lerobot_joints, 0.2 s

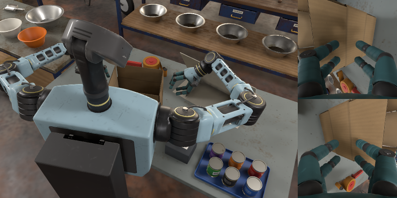R joints 68 55 -74 84 124 -78 -72, 480 -175 1008, -19 70 -69, 4 70 71, 30, tips 19 -23 131, 19 23 131, -19 23 131, -19 -23 131. L joints 66 59 -74 89 125 -75 -70, 470 181 1008, -16 -71 -69, -7 70 -71, 30, tips 19 23 131, 19 -23 131, -19 -23 131, -19 23 131. Torso joints 763. Base. Camera -373 -235 1839, 67 15 -73, 20 -98 -1
{"right_j1.pos": 67.5, "right_j2.pos": 55.2, "right_j3.pos": -74.5, "right_j4.pos": 84.1, "right_j5.pos": 124.3, "right_j6.pos": -77.9, "right_j7.pos": -72.0, "right_grip.pos": 27, "right_thumb_x.pos": 18.5, "right_thumb_y.pos": -23.2, "right_thumb_z.pos": 130.7, "right_index_x.pos": 18.6, "right_index_y.pos": 23.3, "right_index_z.pos": 130.8, "right_middle_x.pos": -18.6, "right_middle_y.pos": 22.9, "right_middle_z.pos": 131.0, "right_ring_x.pos": -18.6, "right_ring_y.pos": -22.8, "right_ring_z.pos": 130.6, "left_j1.pos": 66.3, "left_j2.pos": 59.4, "left_j3.pos": -74.3, "left_j4.pos": 89.1, "left_j5.pos": 124.6, "left_j6.pos": -74.6, "left_j7.pos": -69.9, "left_grip.pos": 27, "left_thumb_x.pos": 18.6, "left_thumb_y.pos": 23.0, "left_thumb_z.pos": 131.0, "left_index_x.pos": 18.6, "left_index_y.pos": -23.0, "left_index_z.pos": 130.9, "left_middle_x.pos": -18.6, "left_middle_y.pos": -22.9, "left_middle_z.pos": 130.9, "left_ring_x.pos": -18.6, "left_ring_y.pos": 23.1, "left_ring_z.pos": 130.9, "t1.pos": 762.9, "forward.pos": 0.0, "left.pos": 0.0, "turn_left.pos": 0.0}

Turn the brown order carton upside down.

{"right_j1.pos": 54.7, "right_j2.pos": 56.6, "right_j3.pos": -72.4, "right_j4.pos": 79.0, "right_j5.pos": 135.2, "right_j6.pos": -68.4, "right_j7.pos": -91.9, "right_grip.pos": 27, "right_thumb_x.pos": 18.6, "right_thumb_y.pos": -23.2, "right_thumb_z.pos": 130.6, "right_index_x.pos": 18.6, "right_index_y.pos": 23.4, "right_index_z.pos": 130.7, "right_middle_x.pos": -18.6, "right_middle_y.pos": 22.9, "right_middle_z.pos": 131.0, "right_ring_x.pos": -18.6, "right_ring_y.pos": -23.6, "right_ring_z.pos": 130.5, "left_j1.pos": 52.2, "left_j2.pos": 60.9, "left_j3.pos": -71.5, "left_j4.pos": 84.5, "left_j5.pos": 136.0, "left_j6.pos": -64.3, "left_j7.pos": -91.0, "left_grip.pos": 27, "left_thumb_x.pos": 18.6, "left_thumb_y.pos": 23.0, "left_thumb_z.pos": 131.0, "left_index_x.pos": 18.6, "left_index_y.pos": -23.6, "left_index_z.pos": 131.0, "left_middle_x.pos": -18.6, "left_middle_y.pos": -23.8, "left_middle_z.pos": 130.6, "left_ring_x.pos": -18.6, "left_ring_y.pos": 23.1, "left_ring_z.pos": 130.9, "t1.pos": 762.9, "forward.pos": 0.1, "left.pos": -0.2, "turn_left.pos": 0.0}
